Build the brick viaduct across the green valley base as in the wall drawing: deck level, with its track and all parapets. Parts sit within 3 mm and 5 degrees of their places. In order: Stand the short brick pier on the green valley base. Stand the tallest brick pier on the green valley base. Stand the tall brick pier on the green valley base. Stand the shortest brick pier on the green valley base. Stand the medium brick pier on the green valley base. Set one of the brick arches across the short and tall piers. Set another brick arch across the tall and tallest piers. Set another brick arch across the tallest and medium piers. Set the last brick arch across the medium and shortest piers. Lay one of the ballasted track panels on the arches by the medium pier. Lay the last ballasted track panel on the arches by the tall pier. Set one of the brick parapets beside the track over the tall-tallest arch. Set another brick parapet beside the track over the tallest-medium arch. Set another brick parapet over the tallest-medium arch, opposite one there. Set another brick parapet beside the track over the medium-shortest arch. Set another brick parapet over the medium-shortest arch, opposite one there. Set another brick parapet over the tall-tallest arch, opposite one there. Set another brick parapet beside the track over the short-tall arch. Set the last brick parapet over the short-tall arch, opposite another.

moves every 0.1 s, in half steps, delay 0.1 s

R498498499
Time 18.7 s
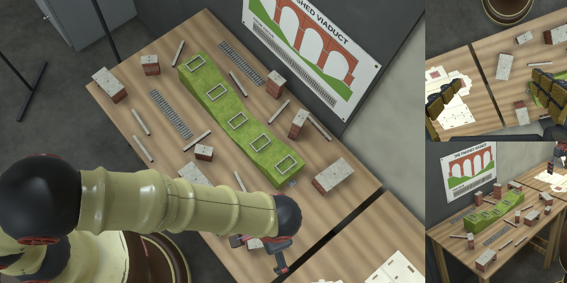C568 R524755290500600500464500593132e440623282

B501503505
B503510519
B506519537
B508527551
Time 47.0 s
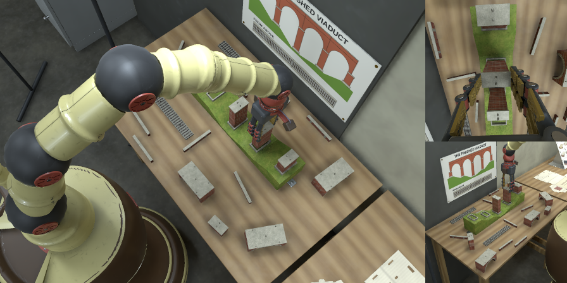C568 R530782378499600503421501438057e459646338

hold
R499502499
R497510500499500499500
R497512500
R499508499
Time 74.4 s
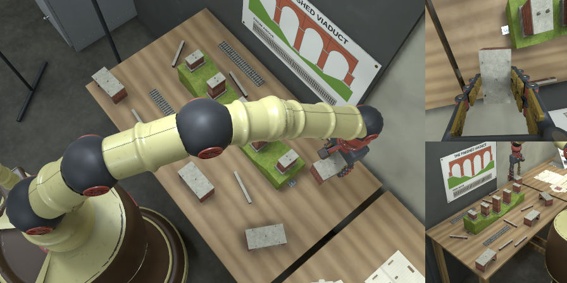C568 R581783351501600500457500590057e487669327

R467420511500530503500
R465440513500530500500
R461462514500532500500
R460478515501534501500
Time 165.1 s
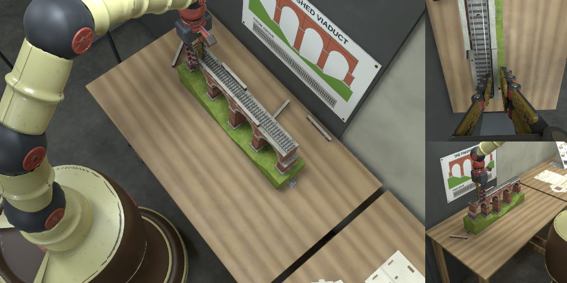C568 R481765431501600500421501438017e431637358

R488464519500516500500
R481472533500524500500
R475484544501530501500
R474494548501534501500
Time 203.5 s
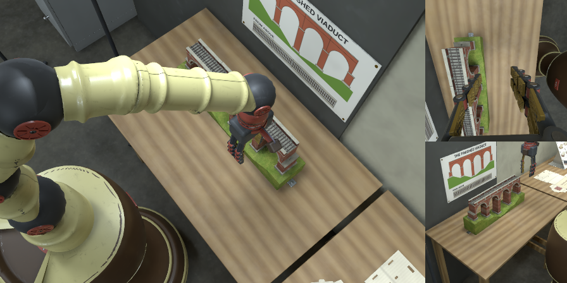C568 R515745348501600501421501438060e430623317

hold
hold
hold
hold
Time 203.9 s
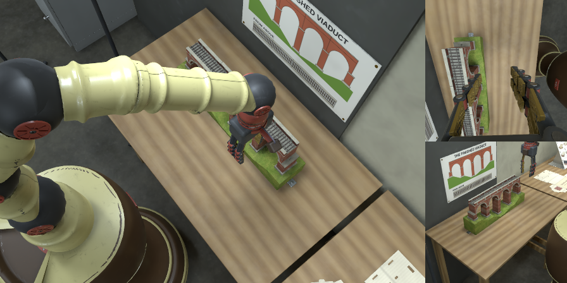C568 R515745348501600501421501438060e430623317

done
